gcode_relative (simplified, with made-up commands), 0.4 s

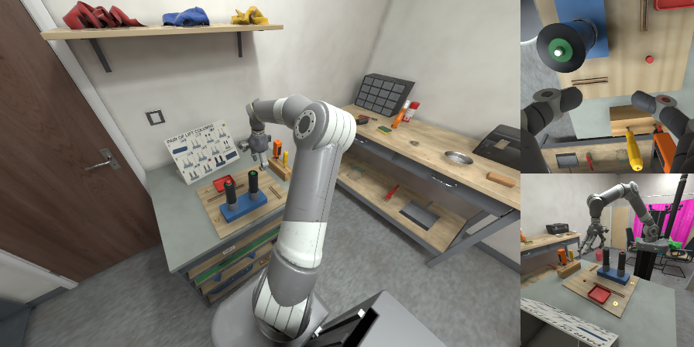R 570 -298 1089, 2 -1 -100, 98 -21 2, 56, tips 0 -41 164, 30 124 158, 0 38 166, -30 124 158. Camera 7 107 1658, 59 -44 -68, -60 -80 0

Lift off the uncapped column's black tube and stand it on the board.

G91 G1 X-31.5 Y50.6 Z13.0 A0.1 B0.8 C-0.4 S55.6
